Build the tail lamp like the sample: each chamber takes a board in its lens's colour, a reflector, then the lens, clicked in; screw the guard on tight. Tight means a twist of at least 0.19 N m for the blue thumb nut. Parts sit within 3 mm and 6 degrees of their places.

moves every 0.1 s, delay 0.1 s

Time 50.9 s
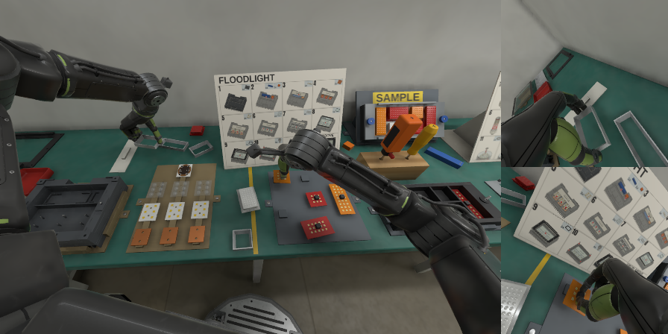C549 R527613342499600500505500600000t515536624i516559624m507544570r490540562l479540556e592588287 L413609380500600501598500478074t516497625i523407626m506408625r490457556l478458551e413525310 E512548

R529492459499499500500t501509497i502491497m500500497r500500497l500500498e533498479
R541498468499499501500t501510497i502490497m500500497l500500498 Lt498490500
R551500480499498501500m500500497r500501497l500501498
R556500491
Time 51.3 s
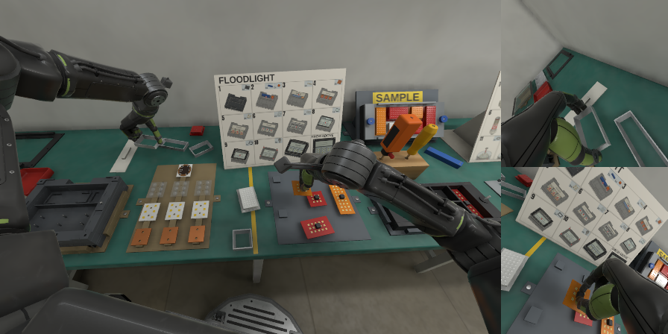C548 R541609328498600500503500600000t515537624i516559625m507544567r490540559l479540553e605587278 L413609381500600501598500478074t515497625i523407626m506408625r490457556l478458551e413525311 E512548

R557499498498499501500m500500497l500501498
R557498500498499501500
R557499501499499501500m500501498r500501499l500501499
R557499500500499501500
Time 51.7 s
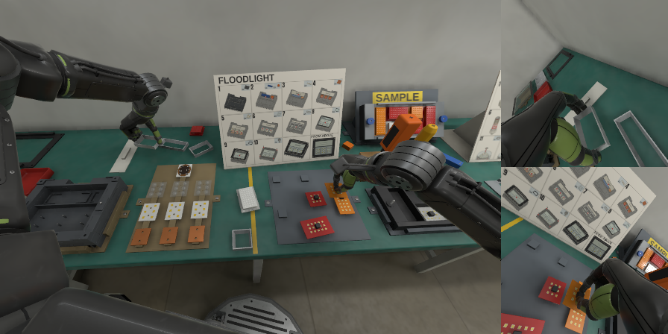C548 R565609328497600498501502600000t515536624i516559625m507544563r490541557l478541551e621583260 L413609381500600501598500478074t514497625i523408626m506408625r490457556l478458551e413526311 E512548

R556498500500498501500e521481462
R557499500r499502499e517480466
R557499501500499500500
R555499501500499501500
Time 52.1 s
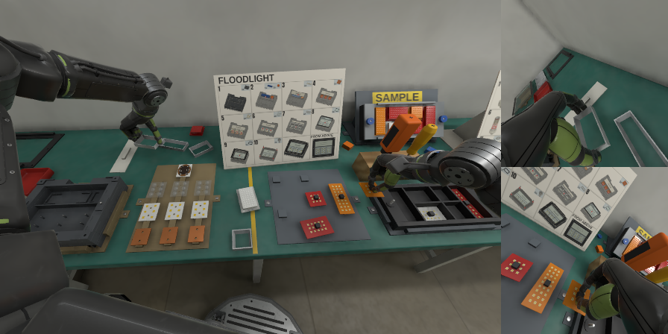C548 R590609328497600497499503600000t515536624i516559625m507545563r490543556l478542551e631576243 L413609381500600501598500478074t514497625i523408626m506408625r490457556l478458551e413526311 E512548

R556498501500499501500 Lt501490500i500502500
R555498500500499500500
R555498500500499500500
R556499500500499500500
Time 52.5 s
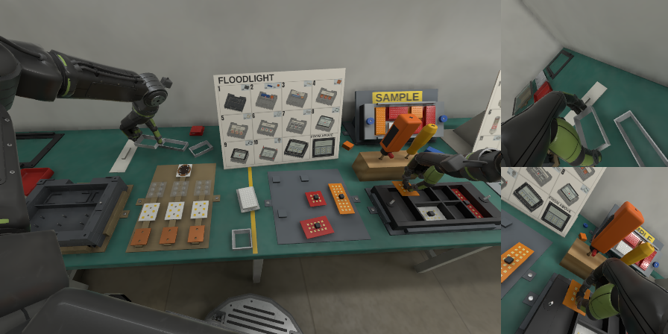C548 R614609329496600496497503600000t515536624i516559625m507545563r490543556l478542551e634570234 L413609381500600501598500478074t515497625i523408626m506408625r490457556l478458551e413526311 E512548

R556499501500499500500
R555502501500498500500
R550505501500498500500
R535512500
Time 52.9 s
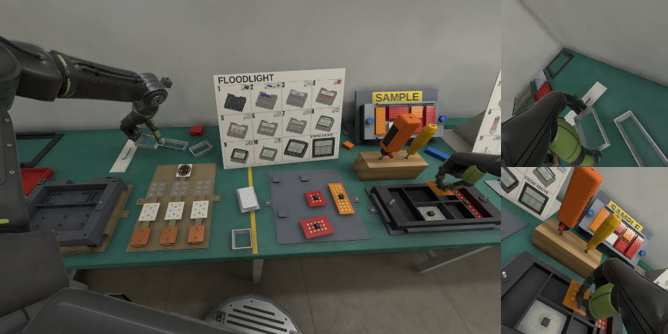C548 R638610330495600496495504600000t515536624i516559625m507545563r490543556l478542551e634570234 L413609381500600501598500478074t515497625i523407626m506408625r490457556l478458551e413526311 E512548

R518516500
R506511499
hold
hold
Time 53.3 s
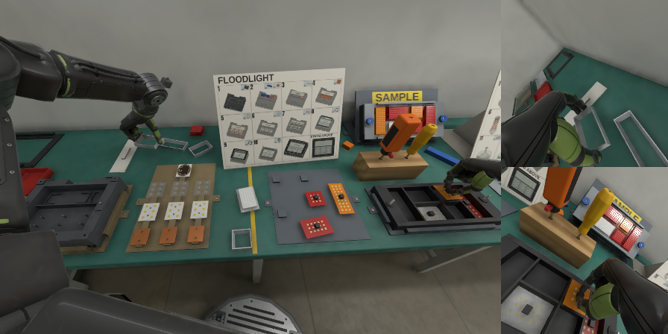C548 R646615330495600496494504600000t515536624i516559625m507545563r490543556l478542551e633572236 L413609381500600501598500478074t515497625i523407626m506408625r490457556l478458551e412526311 E512548

R499498499500500500500
hold
R499499500
R498500501499502499500
R498501502498503498500
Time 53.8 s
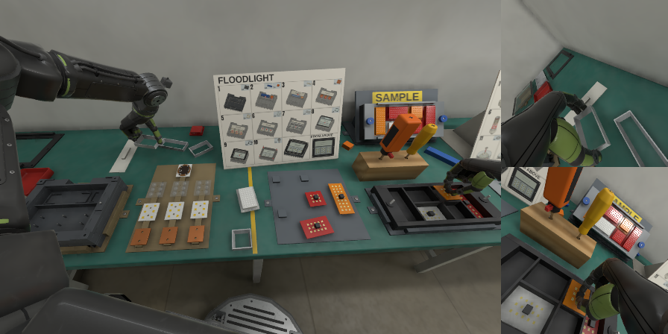C548 R646615330495600495495504600000t515536624i516559625m507545563r490543556l478542551e633572236 L413609381500600501598500478074t515497625i523407626m506408625r490457556l478458551e412526311 E512548

R499502502499503498500
R501503502
R502503501
R502503502
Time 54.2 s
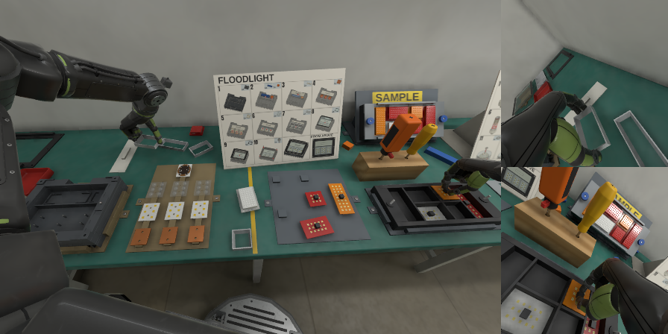C548 R646617331497600494498506600000t515537624i516559625m507545563r490543556l478542551e633572237 L413609381500600501598500478074t515497625i523407626m506408625r490457556l478458551e413526311 E512548

R502503502
R501503501501500499500
R499503498504500496500
R498503497505500495500
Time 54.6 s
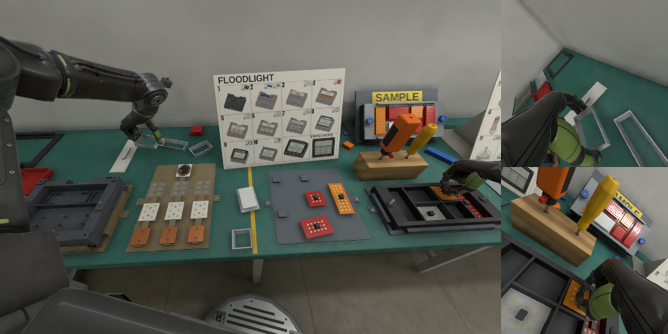C548 R647619332498600495498505600000t515536624i517558625m507545563r490543556l478542551e633573238 L413609381500600501598500478074t515497625i523407626m506408625r490457556l478458551e413526311 E512548

R498503497
R499504499
R499505499
R499505499
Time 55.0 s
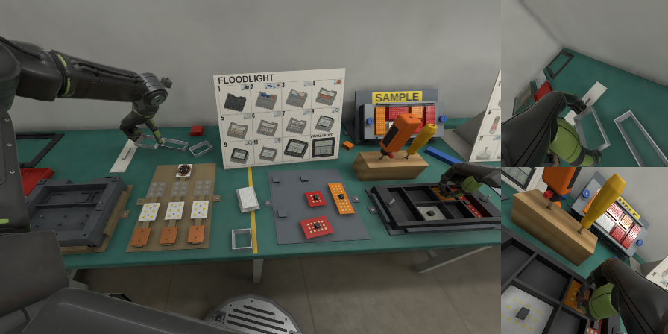C548 R647621332502600499498501600000t515536624i516559625m507545563r490543556l478542551e633573234 L413609381500600501598500478074t515497625i523407626m506408625r490457556l478458551e413526311 E512548

R499504499
R499504499
R499504499
R500503499
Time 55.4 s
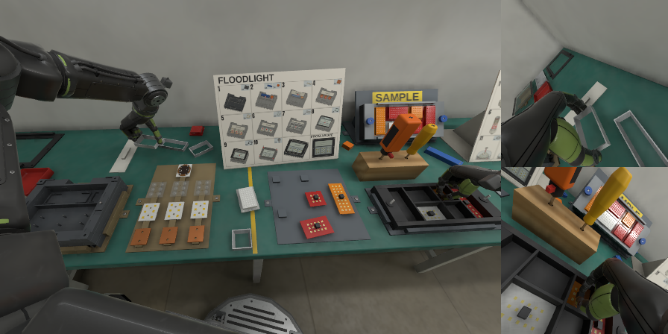C548 R646623331502600499498501600000t515536624i517558625m507545563r490543556l478542551e633574234 L413609381500600501598500478074t515497625i523407626m506408625r490457556l478458551e413526311 E512548

R499499499t503510497i501491497
hold
R500499500
hold
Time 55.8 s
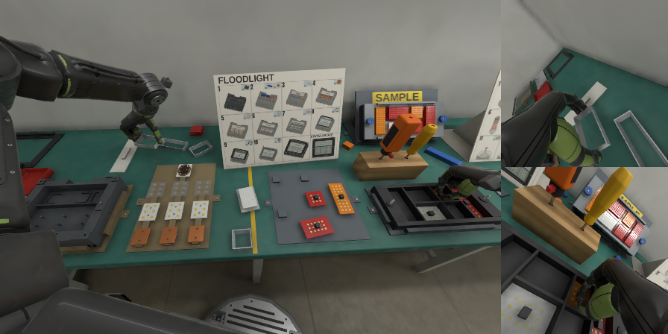C548 R646623331502600499498501600000t516536624i516558625m507545563r490543556l478542551e633574234 L413609381500600501598500478074t515497625i523407626m506408625r490457556l478458551e413526311 E512548

hold
hold
R499498499t501507498i501494498 Lt499490500
R499497499t500502499i500498499
R500494499t500499500i500501500
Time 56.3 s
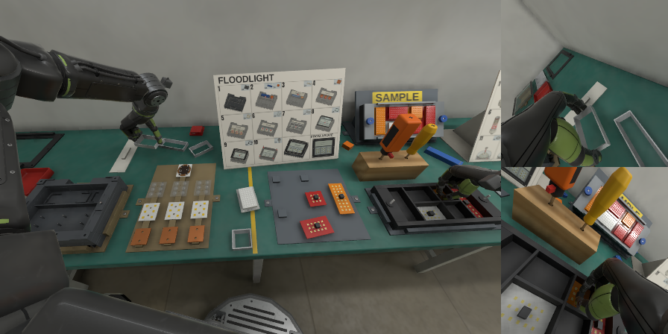C548 R646623331502600499498501600001t516536624i516558625m507545563r490543556l478542551e633574234 L413609381500600501598500478074t515497624i523407626m506408625r490457556l478458551e413526311 E512548

R500490500t500497500i499503500
R499485499t501494500i500505500m500500501
R498480499500499500500t500482500i500517500m500500502r500499502l500500503
R492476497500496500500t499485500i499514500m500499507r500498506l500499504
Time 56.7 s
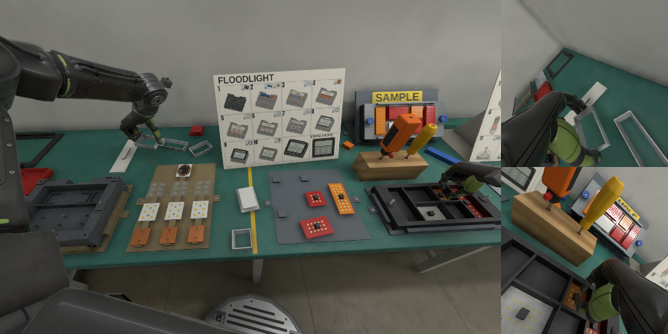C548 R646619331502600499498501600008t516531624i516563625m507545563r490543556l478542551e633573234 L413609381500600501598500478074t515497624i523408626m506408625r490457556l478458551e412526311 E512548

R485475496500493500500i499509500r500499504l501498506
R475481494500488500500m499500506r500499506
R466489493500483500500m499500505r500499505l500500502
R462496492500482500500r500498503l500500502
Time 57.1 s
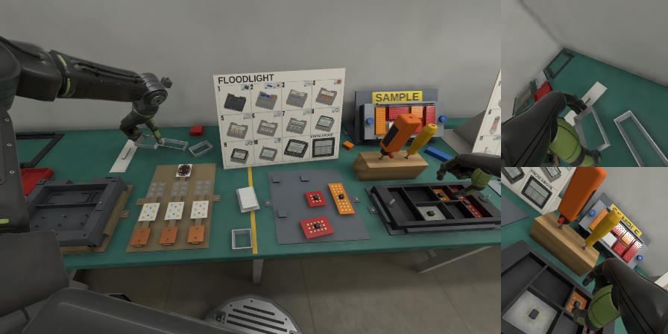C548 R638610330502600499484501599027t515518624i515575625m506544571r490541563l478540557e634570233 L413609381500600501598500478074t515497624i523408626m506408625r490457556l478458551e413526311 E512548

R462498492500482500500m500500502r500500502
R462499491500481500500m500500501r500500501l501499502
R462499492500481501500
R462499492500482501500
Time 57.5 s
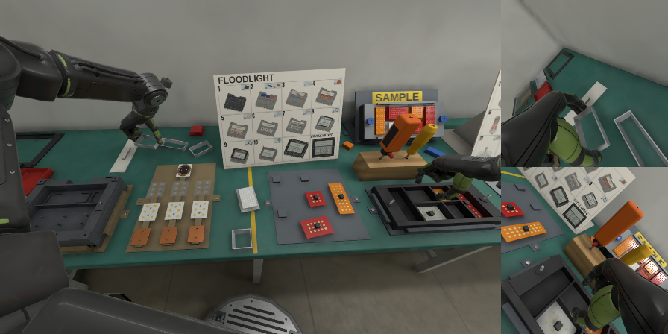C548 R622610326502600500457501590027t515517624i515575625m506544574r490540566l478539559e634571232 L413609381500600501598500478074t515497624i523408626m506408625r490457556l478458551e413526311 E512548

R462499492500482501500
R463499492500482500500
R462499492500482500500
R462499492500482501500e498503510
